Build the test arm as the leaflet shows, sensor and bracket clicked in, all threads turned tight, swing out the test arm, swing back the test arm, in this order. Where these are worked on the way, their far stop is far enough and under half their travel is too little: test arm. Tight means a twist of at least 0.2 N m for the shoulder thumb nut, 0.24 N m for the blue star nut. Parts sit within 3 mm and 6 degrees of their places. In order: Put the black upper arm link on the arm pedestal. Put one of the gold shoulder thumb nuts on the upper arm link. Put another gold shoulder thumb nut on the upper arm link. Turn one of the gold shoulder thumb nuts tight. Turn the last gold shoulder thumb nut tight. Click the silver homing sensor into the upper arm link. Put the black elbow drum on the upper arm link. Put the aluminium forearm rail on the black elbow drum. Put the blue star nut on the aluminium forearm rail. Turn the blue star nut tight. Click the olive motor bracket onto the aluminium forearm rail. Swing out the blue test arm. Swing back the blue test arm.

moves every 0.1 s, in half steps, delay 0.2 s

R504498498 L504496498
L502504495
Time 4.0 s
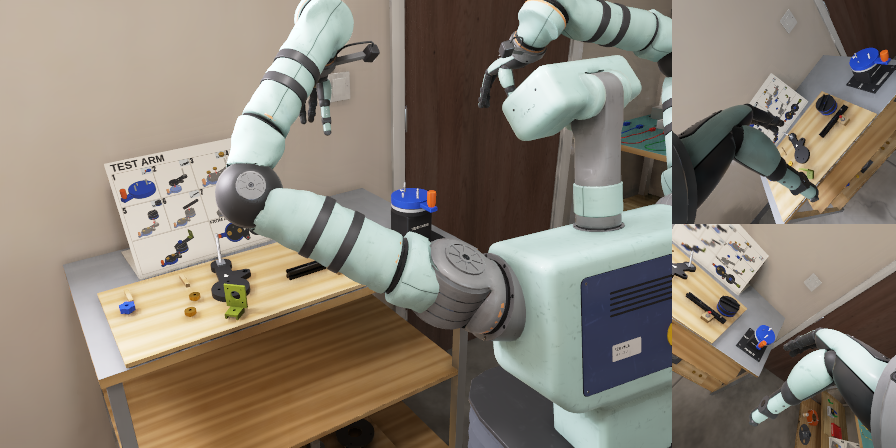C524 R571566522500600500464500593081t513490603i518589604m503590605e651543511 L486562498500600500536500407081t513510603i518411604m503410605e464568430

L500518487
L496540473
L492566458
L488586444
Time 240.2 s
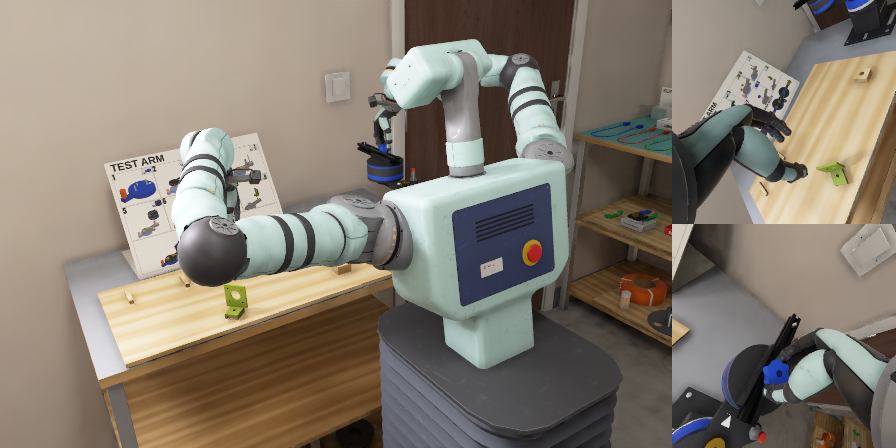C524 R525613628506598482467519593029t513518604i518558605m503560605e604564597 L439614513500600500508500400042t513488605i520434605m505433605e452583418

Rt502526492i499483494m500492497
Rt504534486i499478491m500488496
Rt504532487i499479492
R502496499500524500500i499478492m501489497
R502496499498568501500t506531488
R504498498498600501500t507525491i499482494m501493498
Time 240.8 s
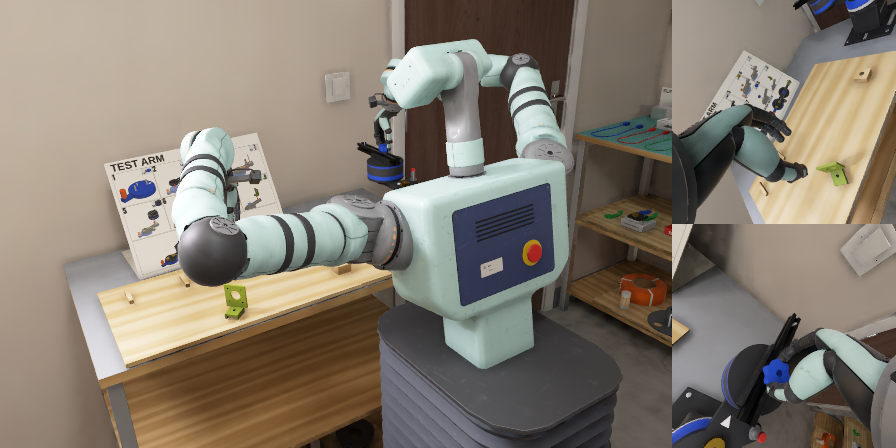C524 R525613628505598482470519593023t510522604i518557605m503557604e603563596 L440614513500600500508500400042t513488605i520434605m505433605e452583418

R503498497499610498500t507518495i499487496m501497499
R503498497499610498500t507512497i498490498m500499500
R501498497499610498500t506509498i498493498m501500500
R501498497499612498500t506506499i499494499
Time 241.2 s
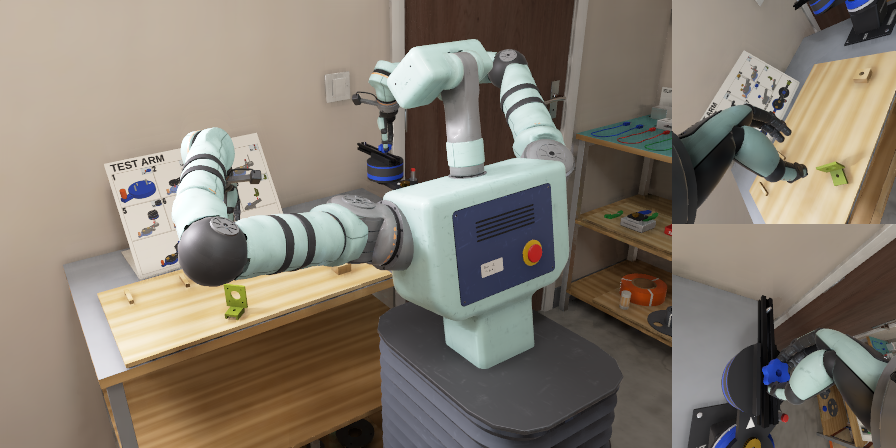C524 R526613628492598482539520590023t510521604i519557605m503557604e591559594 L440614512500600500508500400042t513488605i520434605m505433605e452583418

R501500497502610499500t506504500i499495499m501500501
R501500497502610499500t505503499i499495499
R501500497500610500500t506508499i499493498m500499500
R501500497498610501500m500498499
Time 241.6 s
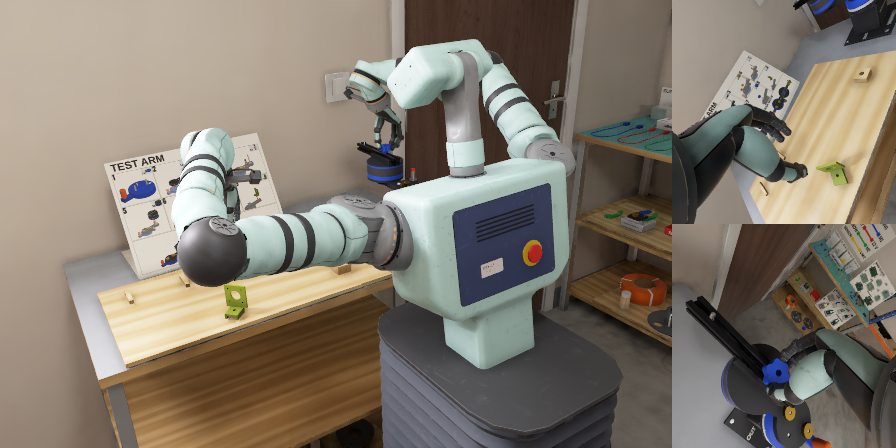C524 R526613627481598494593520531026t511520604i518558606m503558605e577561591 L439614512500600500508500400042t513488605i520434605m505433605e452583418

R501500497500612500500t504511498i499490498m500496499
R501500497500612500500t504513497i499488497m500496499
R501500497498610501500
R502500499498610501500t503511497i500490497m501497499
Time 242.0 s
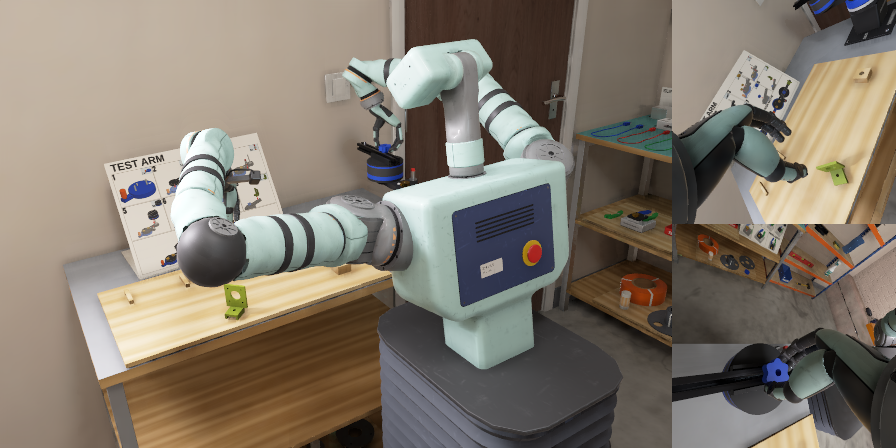C524 R525613627483598510585520451025t513521604i518558606m503558605e571567592 L439614512500600500508500400042t513488605i520434605m505433605e452583418

R502500499500610500500t502509498i500492498m501498499
R502500499500610500500t502508498m501499499e549544539
R502500499498612501500i499492498
R503500501498612501500t503511498i499491498m500498500
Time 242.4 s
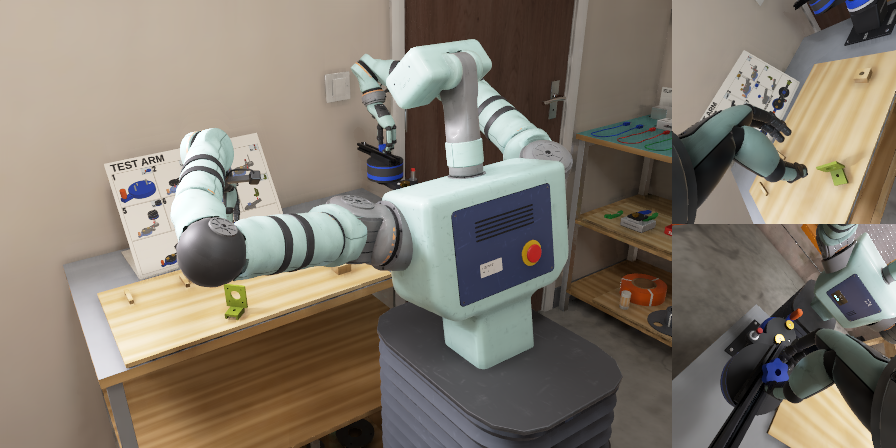C524 R525613627496598519522520404025t513520604i518557605m503558605e577575599 L439614512500600500508500400042t513488605i520434605m505433605e452584418

R503498501499612503500t503516496i499489497m500497500
R503498501499612503500t504519495i499487496m500495499
R503498501499612503500t504518495
R503498501499612503500t504515496i500489497m500497499
